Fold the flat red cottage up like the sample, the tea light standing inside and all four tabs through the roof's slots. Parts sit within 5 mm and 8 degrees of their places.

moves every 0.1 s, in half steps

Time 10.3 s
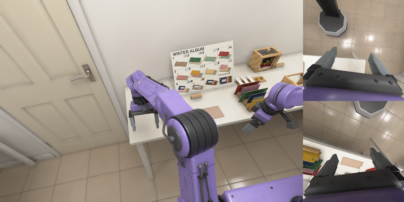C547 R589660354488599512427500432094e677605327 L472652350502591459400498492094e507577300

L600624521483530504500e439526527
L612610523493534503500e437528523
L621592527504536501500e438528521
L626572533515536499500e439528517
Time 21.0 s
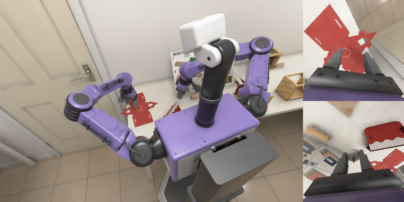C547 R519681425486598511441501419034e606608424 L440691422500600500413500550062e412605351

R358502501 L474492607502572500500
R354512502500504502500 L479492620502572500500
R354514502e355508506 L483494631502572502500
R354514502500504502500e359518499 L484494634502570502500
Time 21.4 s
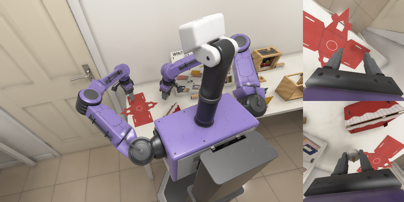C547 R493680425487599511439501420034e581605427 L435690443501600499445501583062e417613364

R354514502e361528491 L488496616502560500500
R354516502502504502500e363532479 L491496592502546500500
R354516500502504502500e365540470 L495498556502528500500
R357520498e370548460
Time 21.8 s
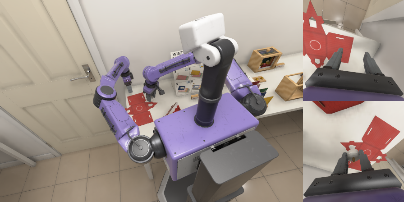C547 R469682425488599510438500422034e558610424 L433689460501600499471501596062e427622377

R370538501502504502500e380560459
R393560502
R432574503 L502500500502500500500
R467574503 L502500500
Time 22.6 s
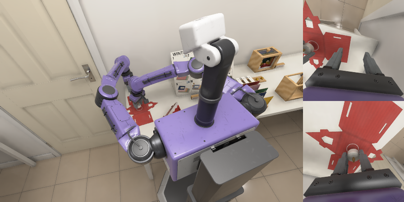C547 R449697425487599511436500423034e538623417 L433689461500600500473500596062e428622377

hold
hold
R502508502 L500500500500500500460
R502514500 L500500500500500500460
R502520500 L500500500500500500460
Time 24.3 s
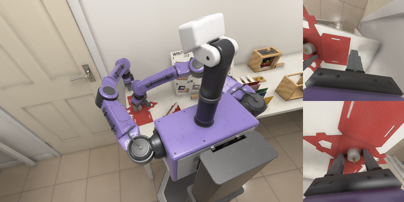C547 R450702425481597516436500423056e539624419 L433695461500600501473499596000e428624378

R512498492524500530500 L502550498502498502500
R512498491525498532500e533454508 L500546498
R512502491524498530500e526458502 L500538500
R510508492517498522500e514478501 L500528500502500500500
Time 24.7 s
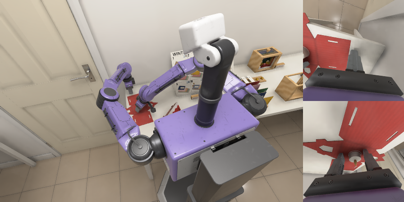C547 R452702424464589529437500423056e545616420 L433702461499600501472499596000e428627378

R506512493 L500522500
R503516497 L500514500
hold
hold
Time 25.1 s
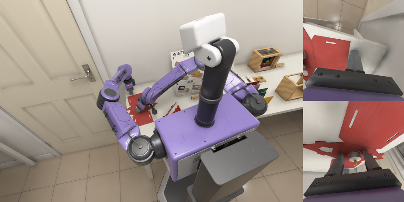C547 R452702424460586532437500423056e546614420 L433704460499600502473498596000e427628378

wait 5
L498502502
hold
hold
hold
L501502494
L505502489498500498500
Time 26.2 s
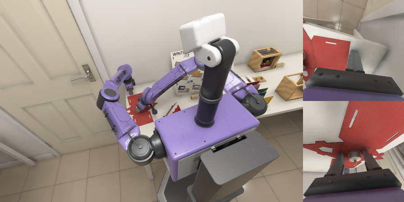C547 R452702424460586532437500423056e546614420 L433704460499600502473498596000e427628378

L505502487
L502502490
L501502494
R502516498498500498500 L501500494
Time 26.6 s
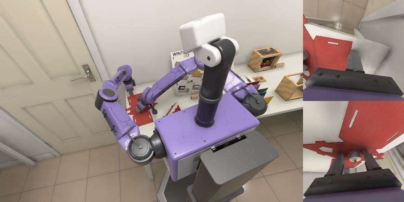C547 R452702424460586532437500422056e546614420 L433704459500600502472498596000e426627377

L501496496
L501492496
L501488496498500500500
L501482496
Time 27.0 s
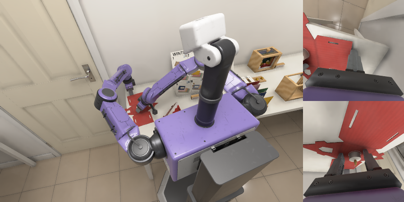C547 R452702424460586532437500422056e546614420 L433703459500600502472498596000e426626377

L501474494e494492492
L502466492
L505462489
R500516500 L505458487
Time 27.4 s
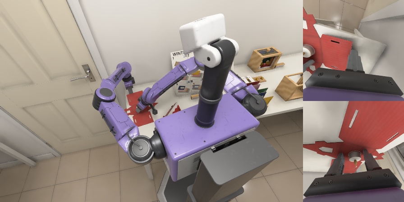C547 R452702424460586532437500422056e546614420 L434697457500600502472498596000e425624375

L506456481
L507458477
L508460473
L509464471
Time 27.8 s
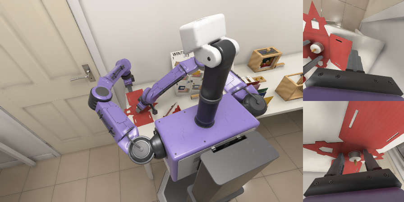C547 R452702424460586532437500422056e546614420 L435689454499600502472498596000e423619372

L509468467
L510472463
L512478458489500495500
L513486450475500492500
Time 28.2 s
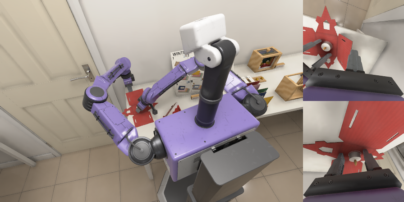C547 R452702424460586532437500422056e546615420 L437684448500600500472500596000e420614368

L515496442463500490500e505504507
L517504436458500488500
L517512434458500488500
L516506438459500489500
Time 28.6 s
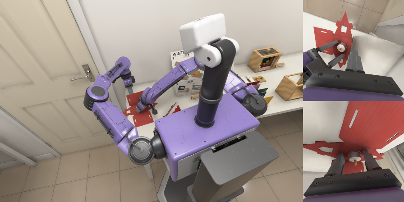C547 R452702424460586532437500422056e546614420 L439684439506598480473520594000e421614369

L517508442469500491500
L513510452481500494500
L510510465
L503508478
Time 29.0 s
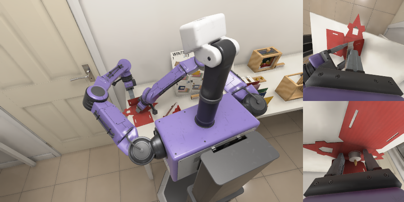C547 R452702424460586532437500422056e546614420 L442685429510594467474534590000e420614368

L491502494504500501500
L476496507512500503500
L450492521521500507500
L428490529527500508500
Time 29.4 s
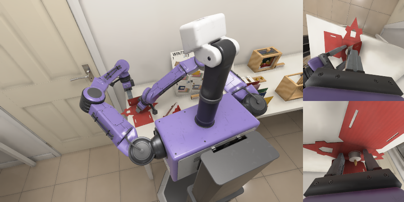C547 R452702424460586532437500422056e546614420 L439685430508596472473529592000e418613365

L416494528531500509500e462506459
L417498522529500509500e461510456
L440500513521500507500
hold
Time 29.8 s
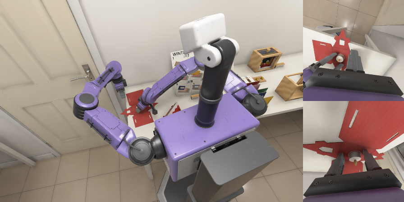C547 R452702424460586532437500422056e546614420 L425684434503599489472512595000e412614359

L489502504504502501500
hold
hold
hold
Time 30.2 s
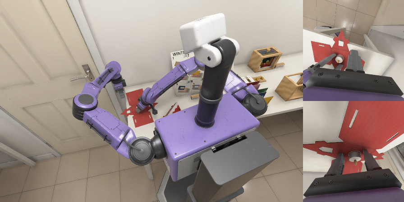C547 R452702424460586532437500422056e546614420 L425684434503599490473511596000e411614358

L485510495502500500540
L470518487505498503540
L446532475511498505540
L431544468515500505540
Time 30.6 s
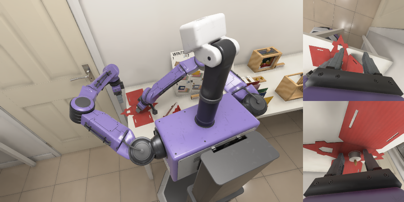C547 R452702424460586532437500422056e546614420 L420687431501600494472507596068e409615355

L427560467515500505540
L435570469513500505500e462540448
L457574480
L476570490503500503500
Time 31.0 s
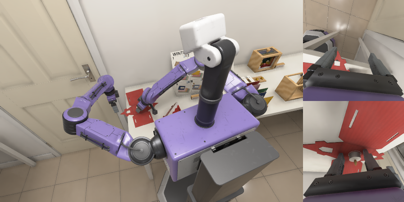C547 R452702424460586532437500422056e546614420 L410696426499600500472500596094e403620346

L492554498
L498538502
L500522502
hold
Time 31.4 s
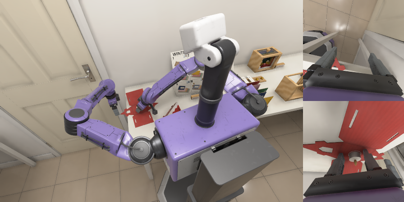C547 R452702424460586532437500422056e546614420 L410704426498600501472499596094e402623346

hold
hold
L503504503502498500500
L507506504
L507506504
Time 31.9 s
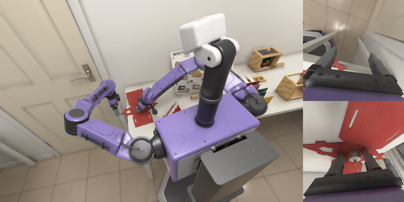C547 R452702424460586532437500422056e546614420 L410704426498600501471498596094e402623346

L507504504
L505502503
L505500503
L505496503
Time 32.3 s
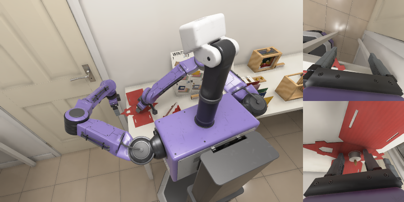C547 R452702424460586532437500422056e546614420 L410704426497600501472498596094e403623347

L505492503
L505484503
L505478503
L507472504
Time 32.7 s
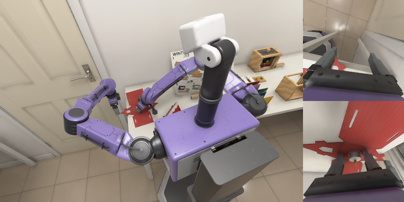C547 R452702424460586532437500422056e546614420 L411702426497600501472498596094e403622346

L511466505
L515462505
L519458506
L524456510
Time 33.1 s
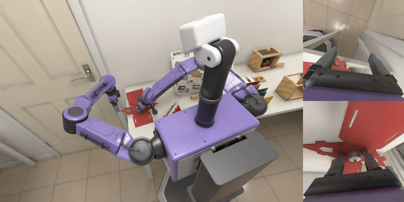C547 R452702424460586532437500422056e546614420 L412695427497600501472498596094e403619346

L530458511e507484504
L534462512e508486508
L536466512e508486508
L538478513501498488500e503496505
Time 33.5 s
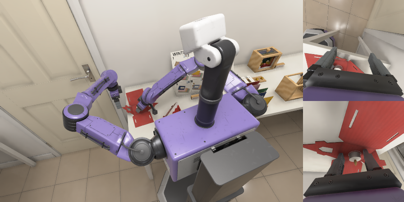C547 R452702424460586532437500422056e546614420 L417689428497600501472498596094e405616347

L540488513504498474500
L536502512504498462500
L534516512504498454500
L527526514500498453500
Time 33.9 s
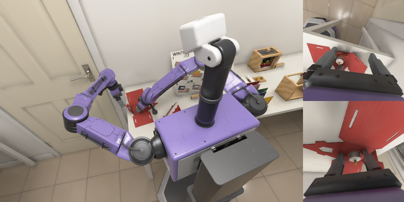C547 R452702424460586532437500422056e546614420 L423688430518598503472503596094e404618347

L523526517498496452500
L520530519496496456500
L520532519495496460500
L520532519493496466500
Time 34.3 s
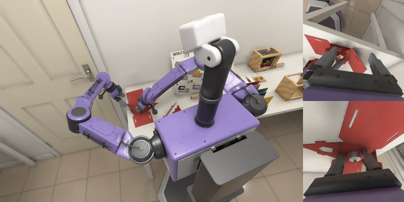C547 R452702424460586532437500422056e546614420 L427693433541591501472512595094e404625350

L519530517496496472500
L520518511504498484500
L518506500513500495500
L515494489523500507500
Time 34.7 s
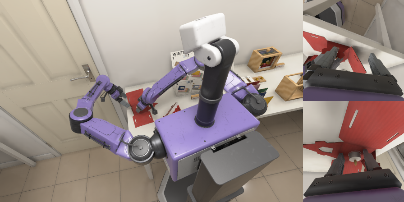C547 R452702424460586532437500422056e546614420 L430695434549587502472514595094e404628351

L513490480527500514500
L507488477533500518500
L508490475535500518500
L507496479535500516500e476512423
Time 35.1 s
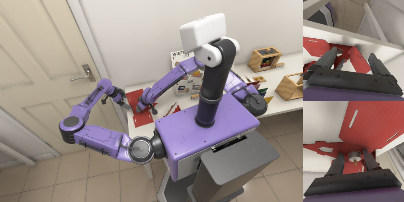C547 R452702424460586532437500422056e546614420 L432693431541589518471494596094e399626340

L505500485529500515500
L504502493520500511500
hold
hold
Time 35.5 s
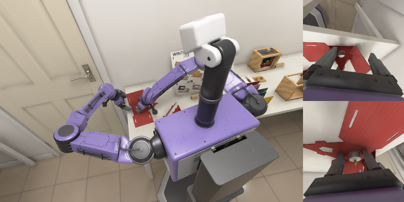C547 R452702424460586532437500422056e546614420 L433693428535589531472479594094e397628331

hold
hold
L500502500498502498460
L500502500498502498460
L500502500498502498460
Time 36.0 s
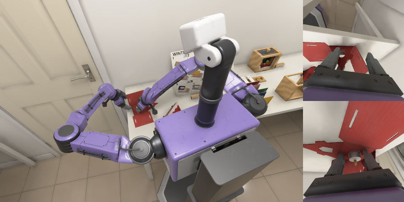C547 R452702424460586532437500422056e546614420 L433693428535589530472479594062e397628331

L500502502498500500460
R500516500 L497502503498500500460
L498502502500500500476
hold
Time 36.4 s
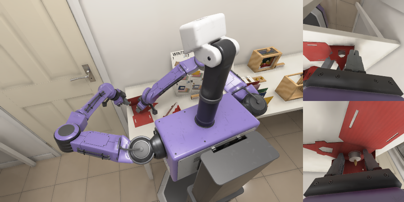C547 R452702424460586532437500422056e546614420 L433693428536589530473480594001e397628331

hold
hold
hold
R505494497
R512470492498498498500
